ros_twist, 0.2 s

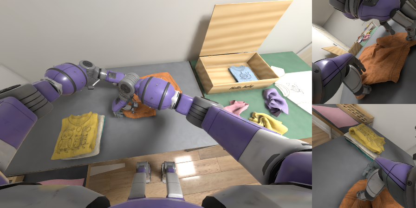R 350 164 37, -2 -18 -98, -20 96 -18, 48, tips 14 13 124, 21 77 125, 3 75 125, -12 77 122. L 538 188 39, 23 -30 -93, 11 95 -28, 45, tips 15 -16 124, 21 -77 125, 4 -75 125, -12 -77 122. Base. Head 0 62. Camera 125 0 571, 47 0 -88, 0 -100 0

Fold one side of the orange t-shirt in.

right_twist: {linear: {x: -0.001, y: 0.001, z: 0.005}, angular: {x: 0.05, y: 0.01, z: 0.00}}
right_gripper: {position: 0.047}
right_thumb: {thumb_x: -0.003, thumb_y: 0.036, thumb_z: 0.000}
right_index: {index_x: -0.003, index_y: -0.022, index_z: 0.001}
right_middle: {middle_x: -0.004, middle_y: -0.008, middle_z: 0.002}
right_ring: {ring_x: 0.000, ring_y: 0.000, ring_z: 0.000}
left_twist: {linear: {x: 0.000, y: 0.006, z: -0.001}, angular: {x: 0.06, y: 0.08, z: 0.01}}
left_gripper: {position: 0.045}
left_thumb: {thumb_x: 0.000, thumb_y: 0.000, thumb_z: 0.000}
left_index: {index_x: 0.000, index_y: 0.000, index_z: 0.000}
left_middle: {middle_x: 0.000, middle_y: 0.000, middle_z: 0.000}
left_ring: {ring_x: 0.000, ring_y: 0.000, ring_z: 0.000}
cmd_vel: {linear: {x: 0.000, y: 0.000}, angular: {z: 0.00}}
head: {pan: 0.00, tilt: 0.00}
